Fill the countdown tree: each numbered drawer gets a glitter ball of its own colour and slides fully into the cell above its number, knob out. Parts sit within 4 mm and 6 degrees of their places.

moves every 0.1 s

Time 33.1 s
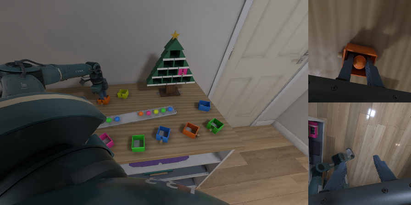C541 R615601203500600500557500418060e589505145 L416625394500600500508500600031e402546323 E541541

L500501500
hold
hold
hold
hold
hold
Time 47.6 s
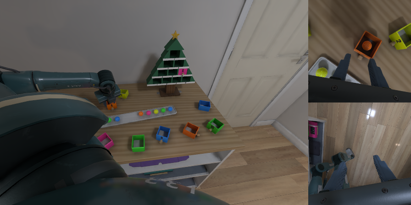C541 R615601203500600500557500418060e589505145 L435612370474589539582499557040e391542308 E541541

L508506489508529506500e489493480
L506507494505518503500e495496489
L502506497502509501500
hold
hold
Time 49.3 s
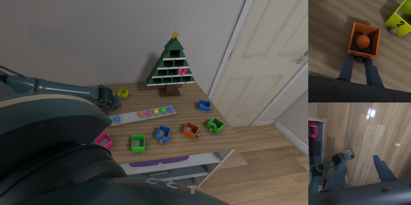C541 R615600203500600500557500418060e589505145 L435626374481585550593500536026e392542309 E541541

hold
L500500500
hold
hold
hold
L505492500500501500497
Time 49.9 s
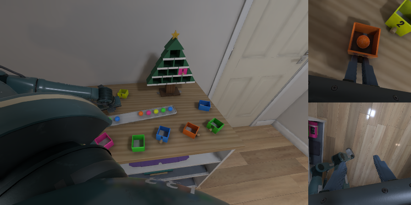C541 R615600203500600500557500418060e589505145 L435626374481585550593500536012e392542309 E541541

L513483501500501500497
L528477504500502500497
L543475505500504500504
L554474507500505500500
L560473507500505500500
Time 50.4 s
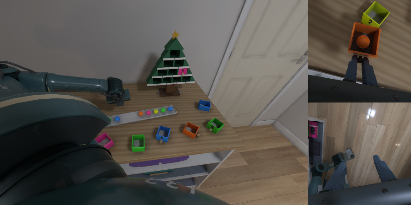C541 R615600203500600500557500418060e589505145 L452614376484585550595500531012e397544317 E541541

L561473508500505500500
L561472508500505500500e539506538
L562472508500505500500e542502536
L561473507501505500500e546498533
L561473507501505500500
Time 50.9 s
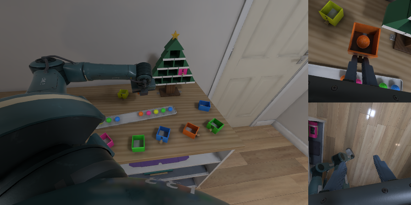C541 R615601203500600500557500418060e589505145 L485600380488585552598500522012e418547336 E541541

L561473509500505500500
L556475513500505500500
L547478517500505500500
L532484517
L519490513501502499500
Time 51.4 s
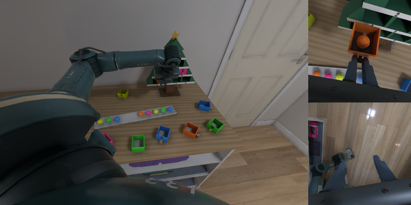C541 R615601203500600500557500418060e589505145 L511588387492585552599501514012e441544346 E541541

L508496507
L502499503
L500500501500500500500
hold
hold
L499501501
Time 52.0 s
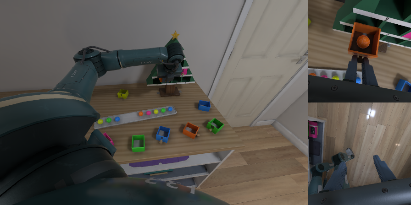C541 R615601203500600500557500418060e589505145 L514587389493585553599500513012e443544346 E541541

L499501503
L499501505
L500501506
L500501506
L499500505
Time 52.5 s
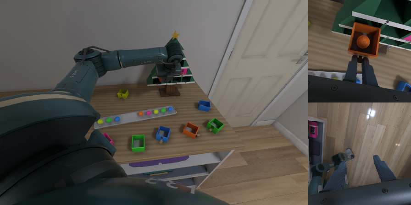C541 R615601203500600500557500418060e589505145 L513588392493585553599500513012e444544346 E541541

L499500505
L499500505
L500500504
L500500503
hold
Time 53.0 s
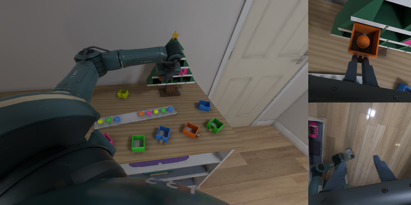C541 R615601203500600500557500418060e589505145 L513588394493585553599500513012e444544346 E541541

hold
hold
L499500504
L498500509
L498500515499500500500
L498500519
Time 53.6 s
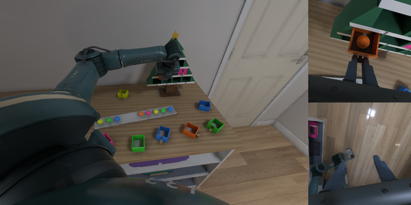C541 R615601203500600500557500418060e589505145 L512588398493585552599500513012e444544346 E541541

L497499521
L497499520501500500510
L498499517501500500508
L499500514
L499500509
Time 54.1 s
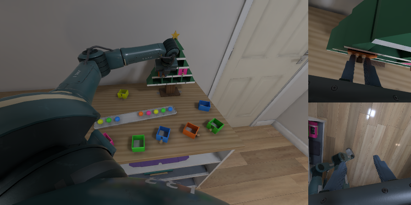C541 R615601203500600500557500418060e589505145 L511587407493585552599500513020e447544347 E541541

L499500505
L499500502500500500500
L499500502
hold
hold
L500500495
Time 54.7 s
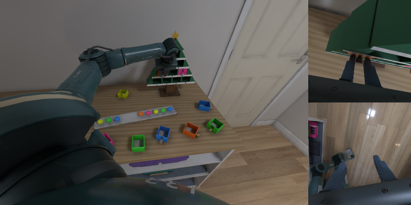C541 R615601203500600500557500418060e589505145 L511587408493585552599500513020e447544347 E541541

L500501487500499500500
L493503477498497500500
L482505470496493500500
L466508467493487498500
L452512467491482497515
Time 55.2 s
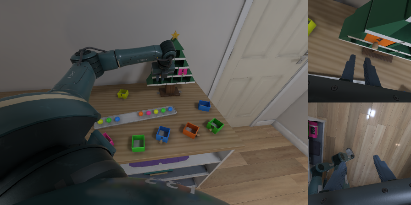C541 R615601203500600500557500418060e589505145 L504589396489588546597500524020e439545345 E541541

L444514466489479497500
L442514465489478496500
L442514465489478495500
L442514464489478494500
L442514464490477493500
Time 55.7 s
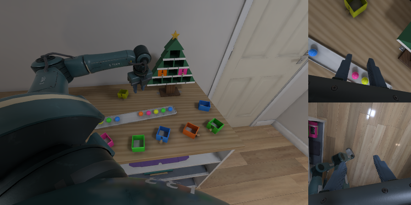C541 R615601203500600500557500418060e589505145 L474597377483596523581500559035e414546334 E541541

L442514464490477492500
L443513464491477491500
L445513466492478491500e457495448
L444514466493478490500e461498442
L448515467494479490500
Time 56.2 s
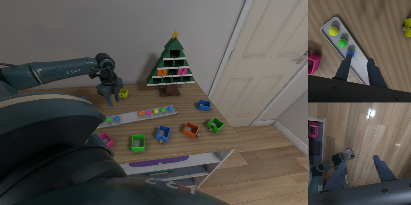C541 R615600203500600500557500418060e589505145 L444603359494600504550500587035e390543307 E541541

L454519470495481491500
L462523476496484492500
L475520485497490495500
L486515492499494498500
L495507497
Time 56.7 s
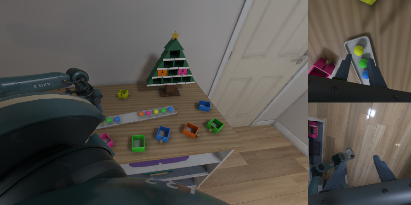C541 R615601203500600500557500418060e589505145 L427614348506600498527500596035e383542287 E541541

L499502499e499504497
hold
hold
hold
L500500500
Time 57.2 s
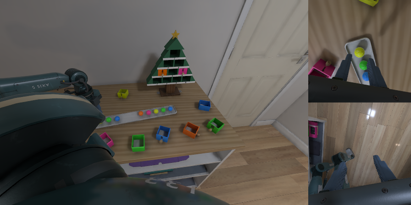C541 R615600203500600500557500418060e589504145 L426613347506600498527500596035e383542286 E541541

L500503500500504501500
L500507500502512505500
L500511500503516508500
L500512499503517508500
L501514500503513506500
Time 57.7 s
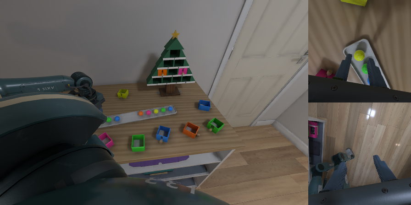C541 R615600203500600500557500418060e589504145 L426617347497600501546500589035e384540289 E541541

L499517501
L499517501
L499512500
L500507500500500500497
hold
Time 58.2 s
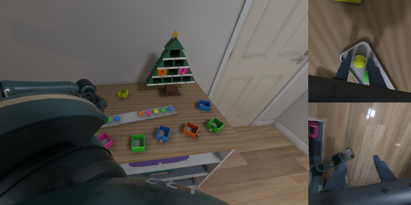C541 R615600203500600500557500418060e589504145 L426624347494600503550500586032e385540292 E541541

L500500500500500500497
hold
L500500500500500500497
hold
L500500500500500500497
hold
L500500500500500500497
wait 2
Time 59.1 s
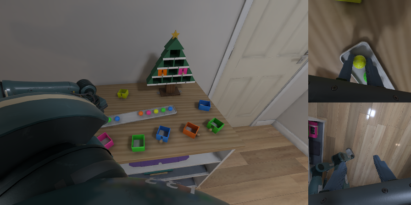C541 R615600203500600500557500418060e589504145 L426624347494600503550500586026e385540293 E541541

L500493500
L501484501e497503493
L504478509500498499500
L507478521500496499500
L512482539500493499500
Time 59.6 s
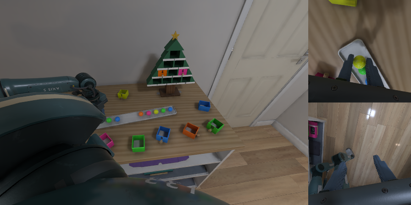C541 R615601203500600500557500418060e589505145 L427617352495600503548500588027e385542294 E541541

L516487553499491499500
L519489563499489499500
L520490565500488498500
L520490566500488498500
L519491565500489498500
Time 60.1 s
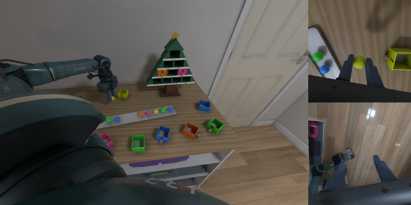C541 R615601203500600500557500418060e589505145 L437611384498600500529501596026e399545320 E541541

L518493563500489499500
L516495556501490499500
L512500541501493499500
L506504525501496500500
L501505512
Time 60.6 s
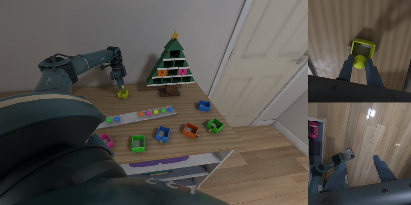C541 R615601203500600500557500418060e589505145 L444610409500600499515501599026e421548338 E541541

hold
hold
hold
hold
L499505501501499500500
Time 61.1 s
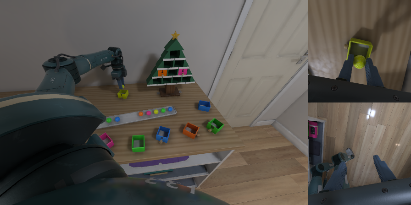C541 R615601203500600500557500418060e589505145 L444610410500600500514500599026e422548338 E541541

L498512501
L497520500500499500500
L498524501e505503503
L499523501
L500519501
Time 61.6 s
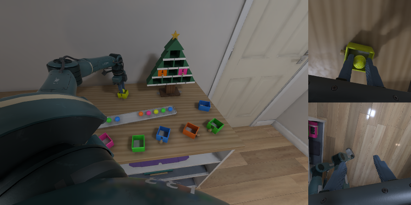C541 R615601203500600500557500418060e589505145 L443620410500600500513500599026e423550339 E541541

L500515499
L500509500500500500504
hold
hold
hold
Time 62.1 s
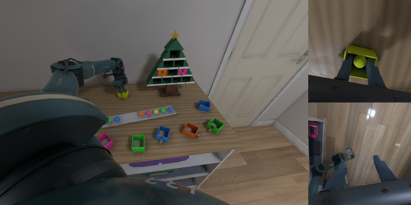C541 R615601203500600500557500418060e589505145 L443624410500600500513500599030e424551339 E541541

hold
L500500500
hold
L500494500
L500487500
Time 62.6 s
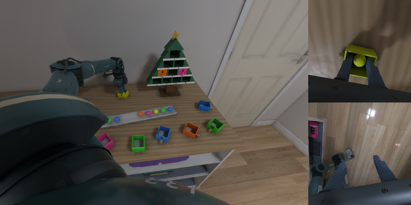C541 R615601203500600500557500418060e589505145 L443623410500600500513500599030e424551339 E541541

L500480500
L499477499
L499482498500505502500
L499490495500511504500
L497497490502523508500
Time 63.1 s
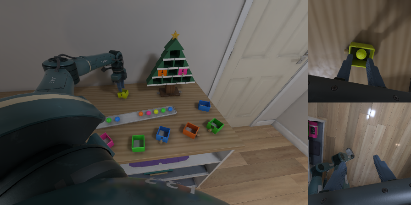C541 R615601203500600500557500418060e589505145 L443614408496600501524500597030e421548338 E541541

L495500486505536512510
L495501484508545514500
L495501483511549513500
L497501484513549511500
L499501484515549509500
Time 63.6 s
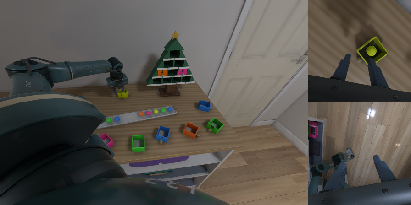C541 R615601203500600500557500418060e589505145 L441615400485594530589500545040e406546327 E541541

L502501484515547506500
L503500484514543503500e470495464
L503500488511532501500e478498472
L502500493507520500500
L502500497503510499500
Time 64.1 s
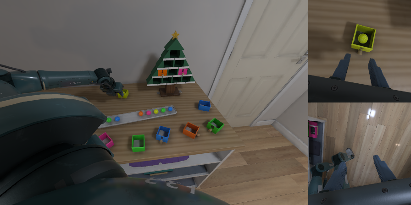C541 R615600203500600500557500418060e589505145 L442614394506585552599501487040e393544311 E541541

hold
L500500500500500500500
hold
hold
L500508504500499500486
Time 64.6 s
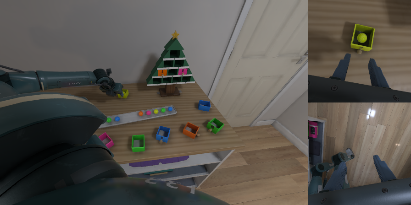C541 R615600203500600500557500418060e589505145 L442614394507585552599500486039e392544310 E541541

L501517509500499499500
L502523513
L501525514
L501519510
L501510505
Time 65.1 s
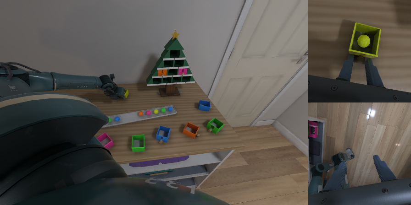C541 R615600203500600500557500418060e589505145 L442625400507585552599499487026e397545317 E541541

hold
L499501500
L499500500500499500482
hold
hold
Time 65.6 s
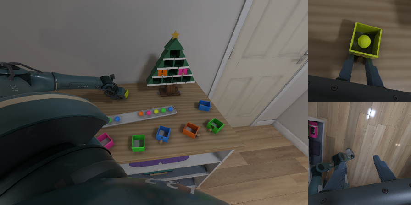C541 R615600203500600500557500418060e589505145 L442626400507585552599499488026e397545318 E541541

hold
hold
hold
hold
hold
L500500500500501500497
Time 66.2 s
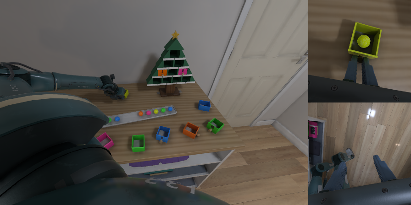C541 R615600203500600500557500418060e589505145 L442626400507585552599499487012e397545318 E541541

L500500500500501500497
L500500500500500500504
hold
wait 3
L504492497500499501500
L510484492
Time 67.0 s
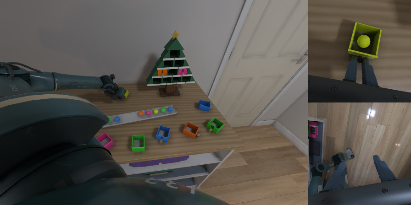C541 R615600203500600500557500418060e589505145 L443625399507585552599500488012e397545317 E541541

L522478483500498500500
L533475474500496500500
L543473469500495500500
L549472469500495500500
L553470472500495500500
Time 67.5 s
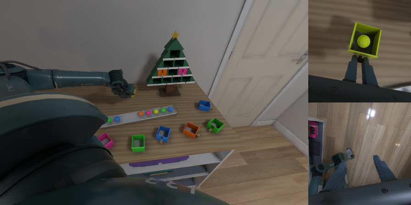C541 R615600203500600500557500418060e589505145 L462611386503585553600500494012e398545319 E541541

L553469476500495500500
L555468480500495500500e534501534
Re501498500 L555467485500495500500e542496536
L555466492500495500500e549493534
L556465497500495500500e555490532
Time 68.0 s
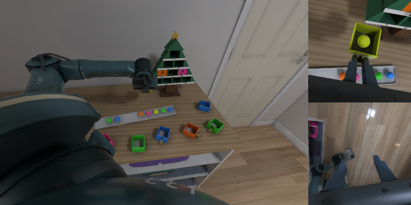C541 R615601203500600500557500418060e589505145 L491594377498585553600500504012e417545336 E541541

L557465503500495500500
L554465511500496500500
L548468521500496500500
L541472528500496500500
L527481525
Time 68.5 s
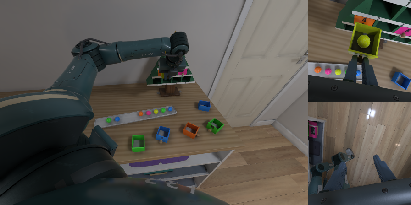C541 R615601203500600500557500418060e589505145 L517577385493585552599501513012e447538346 E541541

L515488520501499499500
L505496511
L501499504
hold
hold
L500500501
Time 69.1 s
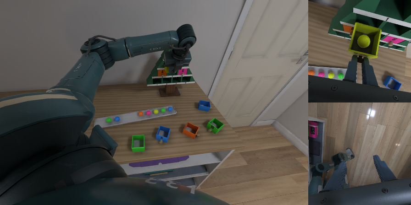C541 R615601203500600500557500418060e589505145 L521573390493585553599500514012e452537347 E541541

L500500503
L500500504
L499500505
L499500505
L499500506
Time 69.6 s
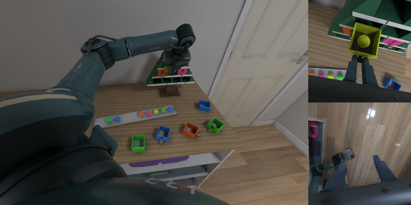C541 R615601203500600500557500418060e589505145 L521573392493585553599500514012e452537347 E541541

L499500506
L499500505
L500500504
L500500504
L500500502500500501500
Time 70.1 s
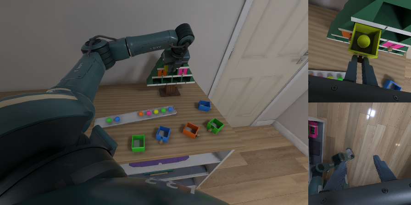C541 R615601203500600500557500418060e589505145 L521574395493585553599500514012e453537347 E541541

hold
L500500500
hold
hold
L499500506500500499500
L498500513
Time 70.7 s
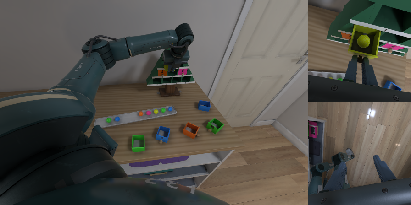C541 R615601203500600500557500418060e589505145 L521574397493585552599500514012e453537347 E541541

L497500520
L498500524
L498500524
L497501521500500500510
L498501514500501500508
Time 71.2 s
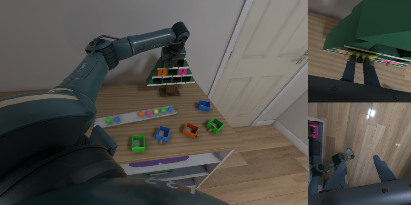C541 R615601203500600500557500418060e589505145 L519574408493585552599500514021e455537347 E541541

L499500508
L500499504
hold
hold
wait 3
L499501496
